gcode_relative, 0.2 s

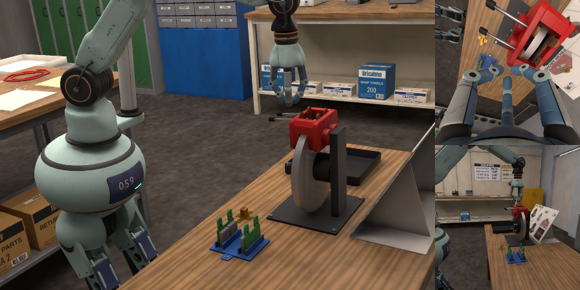R 530 192 347, 0 -1 -100, 100 -5 0, 15, tips 0 -16 147, 14 8 146, -13 8 147. Base. Camera 1156 -986 749, -56 75 -36, 82 56 -10

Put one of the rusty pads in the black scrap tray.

G91 G1 X12.0 Y22.9 Z-0.8 A0.3 B0.1 C1.9 S15.7
